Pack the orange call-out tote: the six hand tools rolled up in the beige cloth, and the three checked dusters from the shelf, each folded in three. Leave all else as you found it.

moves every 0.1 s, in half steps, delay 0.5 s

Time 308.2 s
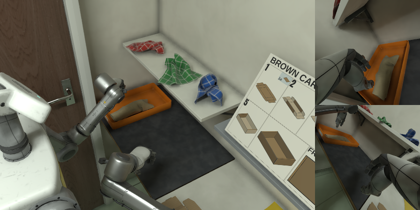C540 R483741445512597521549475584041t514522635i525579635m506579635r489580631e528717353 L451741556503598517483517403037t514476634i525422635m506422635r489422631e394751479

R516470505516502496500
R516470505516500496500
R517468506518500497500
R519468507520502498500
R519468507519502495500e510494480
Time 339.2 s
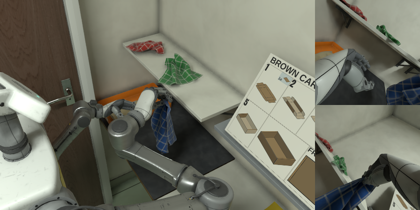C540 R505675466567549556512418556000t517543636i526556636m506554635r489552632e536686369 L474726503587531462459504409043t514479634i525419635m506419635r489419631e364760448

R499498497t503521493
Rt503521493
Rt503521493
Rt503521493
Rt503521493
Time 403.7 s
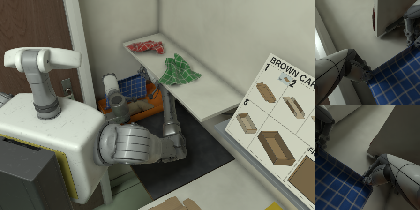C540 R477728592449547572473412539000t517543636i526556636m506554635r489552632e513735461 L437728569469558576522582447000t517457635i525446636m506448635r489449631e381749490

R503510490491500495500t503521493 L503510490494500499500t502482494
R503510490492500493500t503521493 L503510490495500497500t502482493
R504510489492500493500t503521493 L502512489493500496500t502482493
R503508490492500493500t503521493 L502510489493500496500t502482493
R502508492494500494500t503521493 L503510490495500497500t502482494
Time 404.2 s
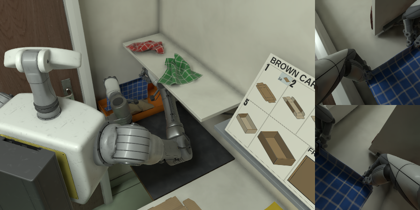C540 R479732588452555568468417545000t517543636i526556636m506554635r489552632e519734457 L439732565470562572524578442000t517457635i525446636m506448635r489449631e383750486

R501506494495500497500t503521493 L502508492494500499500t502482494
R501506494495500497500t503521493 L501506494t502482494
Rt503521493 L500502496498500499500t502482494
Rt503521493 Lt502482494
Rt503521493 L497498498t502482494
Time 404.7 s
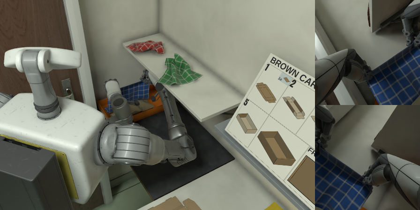C540 R480735586455562564464422551000t517543636i526556636m506554635r489552632e522733456 L441735563472567569526574438000t517457635i525446636m506448635r489449631e385751484

Rt503521493 Lt502482493
Rt503521493 Lt502482493
Rt503521493 Lt502482493
Rt503521493 Lt502482494
Rt503521493 Lt502482494
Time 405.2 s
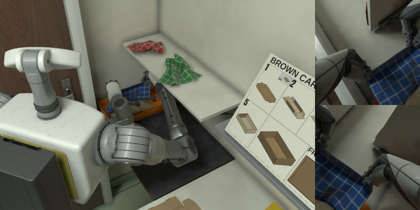C540 R481737585456565562462424553000t517543636i526556636m506554635r489552632e523733456 L441737562472569567526572436000t517457635i525445636m506448636r489449631e386752483

Rt503521493 Lt502482494
Rt503521493 Lt502482494
Rt503521493 Lt502482494
Rt503521493 Lt502482494
Rt503521493 Lt502482493
Rt503521493 Lt502482493
Rt503521493 Lt502482493
Rt503521493 Lt502482494
Rt503521493 Lt502482494
Rt503521493 Lt502482494
Rt503521493 Lt502482494
Rt503521493 Lt502482494
Rt503521493 Lt502482493
Rt503521493 Lt502482493
Rt503521493 Lt502482493
Rt503521493 Lt502482494
Rt503521493 Lt502482494
Rt503521493 Lt502482494
Rt503521493 Lt502482494
Rt503521493 Lt502482494
Rt503521493 Lt502482494
Rt503521493 Lt502482493
Rt503521493 Lt502482493
Rt503521493 Lt502482493
Rt503521493 Lt502482494
Rt503521493 Lt502482494
Rt503521493 Lt502482494
Rt503521493 Lt502482494
Rt503521493 Lt502482494
Rt503521493 Lt502482494
Rt503521493 Lt502482493
Rt503521493 Lt502482493
Rt503521493 Lt502482493
Rt503521493 Lt502482494
Rt503521493 Lt502482494
Rt503521493 Lt502482494
Rt503521493 Lt502482494
Rt503521493 Lt502482494
R497502498498500499500t503521493 L497504501498500499500t502482493
R495508501498500496500t503521493 L496508502497500498500t502482493
R495512504496500495500t503521493 L493512503497500498500t502482493
R494512506493500496500t503521493 L493514503497500498500t502482494
R494514506493500496500t503521493 L492516505495500497500t502482494
R494514506496500495500t503521493 L494514506495500497500t502482494
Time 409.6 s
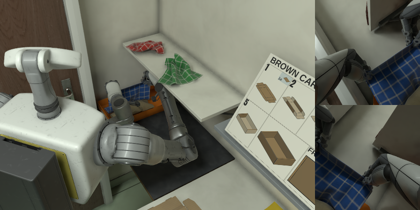C540 R481737585456565562462424554000t517543636i526556636m506554635r489552632e523733456 L441737562472569567526572436000t517457635i525445636m506448636r489449631e386752483

R494514506496500495500t503521493 L493512508496500500500t502482494
R493512508494500494500t503521493 L490512508496500500500t502482494
R491510511493502496500t503521493 L489512510495500497500t502482493
R490510513495502497500t503521493 L491512511495500497500t502482493
R490512513496500495500t503521493 L490512513495500497500t502482493e494496510
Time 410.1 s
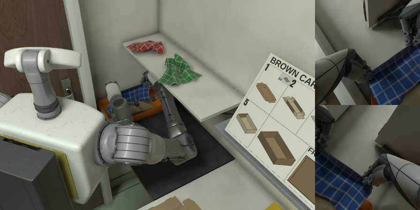C540 R480741587458570558460428557000t517543636i526556636m506554635r489552632e522732458 L440741564474573564528569433000t517457635i525445636m506448636r489449631e385752482

R490512513494500494500t503521493 L490512513495500497500t502482494
R488510512494500494500t503521493 L487512513495500497500t502482494
R490512513494500494500t503521493 L487512513494500499500t502482494
R490512513494500494500t503521493 L490512513494500499500t502482494
R490510513495500497500t503521493 L490512513493500496500t502482493
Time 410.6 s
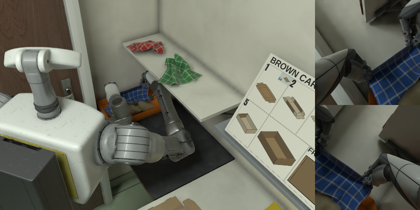C540 R478745590461574555458433561000t517543636i526556636m506554635r489552632e519730462 L439745567475576560529565430000t517457635i525446636m506448635r489449631e384752482

R490512513495500497500t503521493 L489514514493500496500t502482493
R489512514494500494500t503521493 L486514515493500496500t502482493
R489512514494502494500t503521493 L486512515493500496500t502482494
R489512514494502494500t503521493 L489512514495500497500t502482494
R490510513496500495500t503521493 L490512513494500499500t502482494
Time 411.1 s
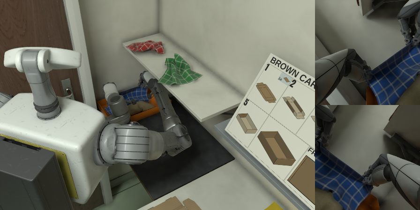C540 R476749594464578551454438564000t517543636i526556636m506554635r489552632e517727466 L436749570476579556530561427000t517457635i525445636m506448636r489449631e383752483

R492510509496500495500t503521493 L491512511494500499500t502482494
R494510506495500497500t503521493 L493510508t502482493e491496511
R494510506495500497500t503521493 L494510506497500498500t502482493e485494517
R495510504496500495500t503521493 L494510506t502482493e487492518
R495508504t503521493 L493510503497500498500t502482494e489494514
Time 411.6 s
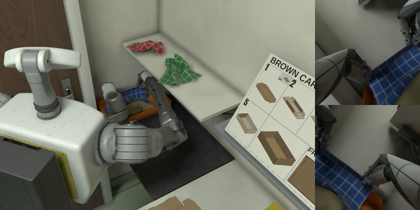C540 R473753598467582546453443567000t517543636i526556636m506554635r489552632e512724472 L434753575479583551532555423000t517457635i525445636m506448636r489449631e382752484

R496506502497500498500t503521493 L496506502t502482494e494496510
R498504499497502498500t503521493 L497504501498500499500t502482494
R499500497t503521493 Lt502482493
Rt503521493 Lt502482493
Rt503521493 Lt502482493
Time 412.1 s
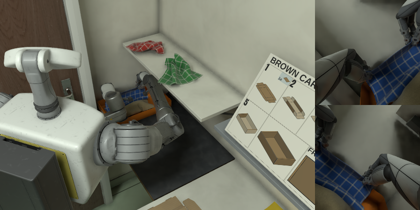C540 R472757600470585542451448570000t517543636i526556636m506554635r489552632e509721476 L432757577480586548533552421000t517457635i525445636m506448636r489449631e380751486

Rt503521493 Lt502482494
Rt503521493 Lt502482494
R499500497t503521493 L498500499t502482494
R498504499t503521493 L497504501t502482493
R497506501t503521493 L497508501t502482493
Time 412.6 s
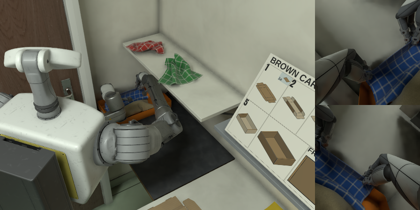C540 R471759601471587541450450571000t517543636i526556636m506554635r489552632e508720477 L432759578481587546533550420000t517457635i525445636m506448636r489449631e379751487

R497506501t503521493 L497508501t502482493
R498506499t503521493 L498508499t502482494
R502506497t503521493 L499506497t502482494
R504504493502500501500t503521493 L501506494502500501500t502482494
R503504490503500502500t503521493 L503506490503500502500t502482493
R505504487503500502500t503521493 L504506489504500500500t502482493
R507504485503500502500t503521493 L505504487504502500500t502482493
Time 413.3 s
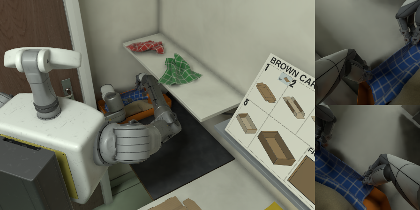C540 R471761602471587541450450571000t517543636i526556636m506554635r489552632e506719478 L432761579481587546533550420000t517457635i525445636m506448636r489449631e379751487

R508504484505500503500t503521493 L507504485503502502500t502482494
R507502485t503521493 L507504485505500503500t502482494
R509504485503500502500t503521493 L507504485t502482494
R508502484t503521493 L507504485502500501500t502482493
R509502482503500502500t503521493 L508502484502500501500t502482493
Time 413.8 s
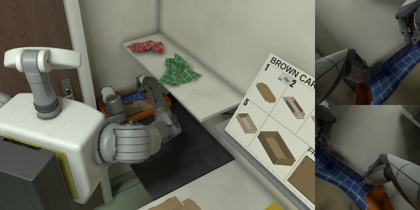C540 R472763601470586542451448570000t517543636i526556636m506554635r489552632e507721476 L432763577480585548533552421000t517457635i525445636m506448636r489449631e378751486

R509502482t503521493 L508502484503500502500t502482493
R509500482t503521493 L508502484t502482494
R509500482502500501500t503521493 L507502485502500501500t502482494
R507500485t503521493 L505500487t502482494
R504500489502500501500t503521493 L504500489502500501500t502482494
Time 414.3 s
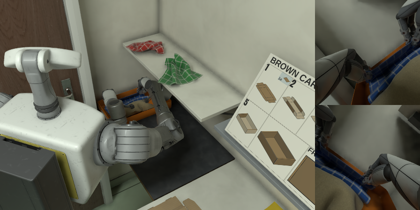C540 R473764597469584545452445568000t517543636i526556636m506554635r489552632e509725472 L434764574479584551532555423000t517457635i525445636m506448636r489449631e379752484

Rt503521493 Lt502482493
R500498496t503521493 Lt502482493
Rt503521493 Lt502482493
Rt503521493 Lt502482494
R499498497500498500500t502520493 Lt502482494i498511496
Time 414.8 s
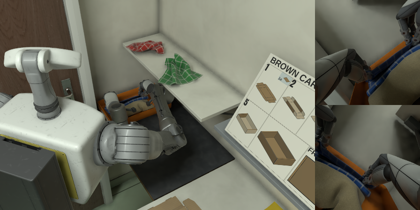C540 R476765594468582547453443567000t517543636i526556636m506554635r489552632e512728468 L436765571478582552531557424000t517457635i525445636m506448636r489449631e380753482

Rt501513495i498494498m500501499r500505500 L499498497t501490496i499505498m501500499r500495500
R500496496498500499500t499498498i500507500m500511500r500514500 L500498496498500499500t499503498i500492500m501489500r500486501
Rt498488499i500515500m500516501r500517500 L500498496497500498500t498512499i500484500m500483500r500482500
R500496496497500498500t498485499i499515499m500515501r500511500 L500496496497500498500t498514499i500483499m500483500r500488500
R499494495497500498500r500508500 L500494496497500498500t498511500i500488499r500491499
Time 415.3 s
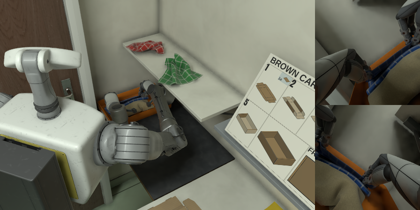C540 R476765593467582547453443567000t517543636i526556636m506554635r489552632e513729467 L437765570478582553531557424000t517457635i525445636m506448636r489449631e380753482

R500494493496500495500 L500494496495500497500t499504500i500496500m500496500
R501494491496500495500t500499500i500501500 L501496494495500497500r500497500
R502494492495500497500 L502494492495500497500
R504492489493500496500 L506492490493500496500
R505490487492500493500 L507490488490500497500
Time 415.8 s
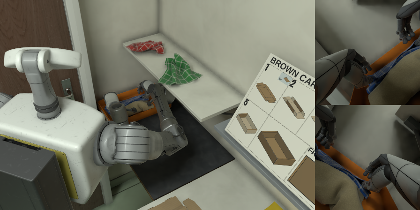C540 R477765593468584545452445568024t515531634i525571636m506571636r489569631e513728467 L437765569479584551532555423025t515470634i525429635m507429635r489431631e381753481

R508488484492500493500 L507490485492500498500
R509488482493500496500 L509488482495500497500
R509488482 L510486480497500498500e511496502
R508486479 L509486482
R511482478 L510484480
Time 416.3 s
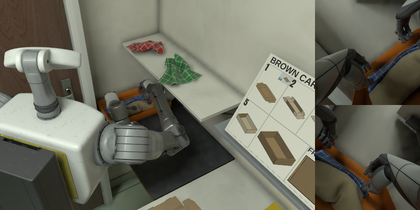C540 R477764591471587541450450571026t515529634i525572636m506572636r489572631e515728467 L438764568481587546533549420026t515471634i525428636m507428635r489428631e382754480

R511480478502500501500 L511482478
R512480477503500502500 L511480478
R511478478 L512478479
R510476480503498502500 L512476479
R509474482505498503500 L509474482
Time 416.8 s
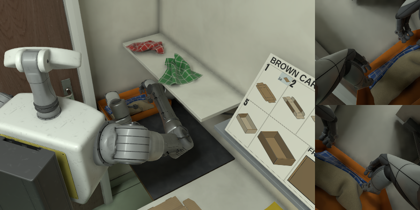C540 R481761585474589537449454573026t515529634i525572636m506572636r489572631e520729463 L441761562483589542534546418026t515470634i525428636m507428635r489428631e385753479

R509472482506500506500 L506472483502500501500
R507470481508502507500 L508468484503502502500
R508468484508502507500 L508468484503504502500
R507468485510502506500 L507468485503504502500
R504474486509500505500 L504472489504502500500e503494511
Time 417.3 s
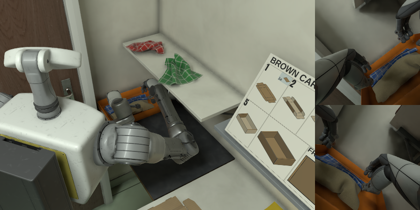C540 R484756581472587540449452571026t515529634i525572636m506572636r489572631e523731458 L444756558483589542534546418026t515470634i525428636m507428635r489428631e388753478

R502480489506500506500 L502478492504502500500
R500486496 L500488496
hold
hold
R502500489496502502500t500499500i500501500m500501500r500502500 L503490490502504501500t500502500i500498500m500498500r500498500
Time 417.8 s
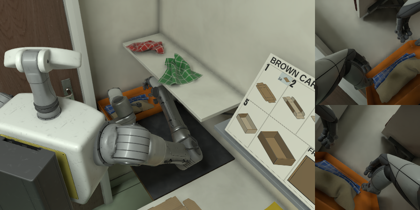C540 R486747576468582547453443568026t515530634i525572636m506572636r489572631e527733451 L446747554483587546531549419026t515470634i525428636m507428635r489428631e390752479

R502500480492502505500t499496500i500503500m500504500r500504500 L509480482503510502500t499503500i500497500m500497500r500497500
R505502473490504508500i500503500 L510474476506514501500
R504502470488504509500 L514470473506514501500
R506504466485504510500t500499500 L515468472508516502500
R507504465484504511500 L517464471508518502500
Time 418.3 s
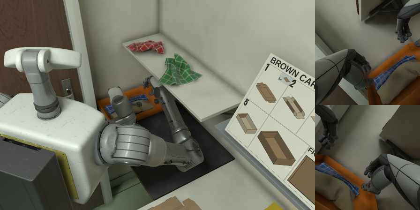C540 R486746576466581548455441567026t515529634i525572636m506572636r489572631e528734451 L447746553483587547530550419026t515470634i525428636m507428635r489428631e390752479

R505504464486504512500 L519464469509518501500
R506504462486504512500 L520462467509520501500
R508502460485506514500 L517462468508520502500e493498512
R506500462485506514500 L520462467509520501500e495496513
R504500463486508515500 L521462466509520501500e498496511
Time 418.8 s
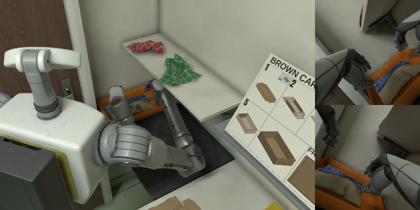C540 R488747568461583540462446575033t514526634i525575636m506576636r489576632e529736446 L451738547488583554518555419032t515473634i525426636m507425635r489425631e388753479

R505500461485508517500 L522460467508520498500e499496509
R504498458484510519500 L524458463510522499500
R503498455484510519500 L525454462510524499500
R503498455483510520500 L528452461511526497500
R503498455483510520500 L530452462511526497500
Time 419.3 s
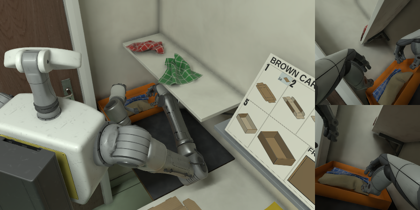C540 R490748557452582531474453585034t514526634i525575636m506576636r489576632e531740436 L458727538499578563501563422032t515473634i525425636m507425635r489425631e387753480

R503500455483510520500 L530454462511526497500e505490519
R503498455482510522500 L530454462512524496500e505488522
R502498454482510522500 L531456465512524496500
R502496457484508523500 L531460467511524497500
R501498459484506523500 L530462469509522496500
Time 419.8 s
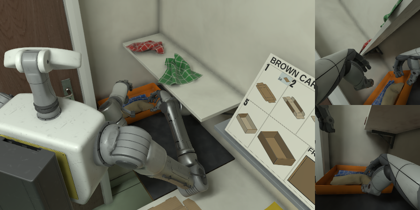C540 R491748546441577525489462592034t514526634i525575636m506576636r489576632e531744428 L465716529513572568487569429032t515473634i525425636m507425635r489425631e388751482

R502498462487506522500 L529468471509520493500
R502496462488506523500 L527472474509520493500
R502494462489504526500 L528474477508520495500e501486522
R502492462490504529500 L531474479508518495500
R505490461491504530500 L533476480509518493500
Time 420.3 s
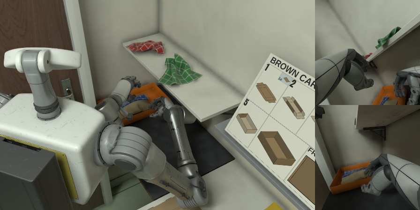C540 R492747533426565519506478597034t514526634i525575636m506576636r489576632e530748415 L476703519531564570473577442032t515473634i525425636m507425635r489425631e391748487

R504488463493504531500 L534478483509518493500
R501488463493504531500 L531480484508516495500
R502488466494504529500 L529482487506514494500
R501490471496502526500 L526484488506514494500e504488516
R500490477497502521500 L521486489505512496500e501488517
